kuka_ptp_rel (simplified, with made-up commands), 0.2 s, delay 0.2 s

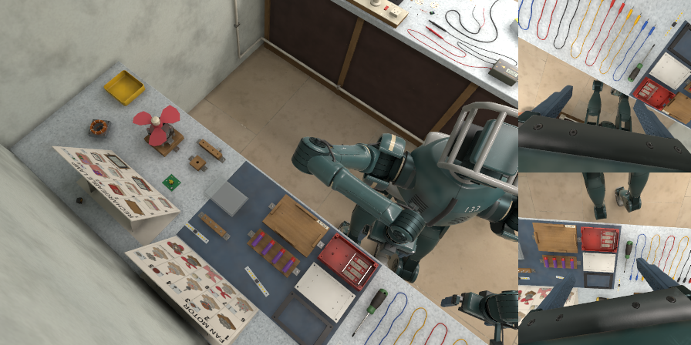R joints 138 42 -100 115 -48 97 -108, 320 -146 363, 0 0 -100, 0 100 0, 110. L joints 123 36 -95 103 119 -98 68, 396 129 329, 0 0 -100, 0 -100 0, 110. Torso joints 367. Base. Camera 672 -374 1422, -36 -16 -92, -40 92 0

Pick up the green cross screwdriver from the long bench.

R: PTP_REL {A1 -3.21, A2 -3.22, A3 -3.64, A4 0.62, A5 -4.00, A6 -5.94, A7 3.36}
R: GRIP(57.6)
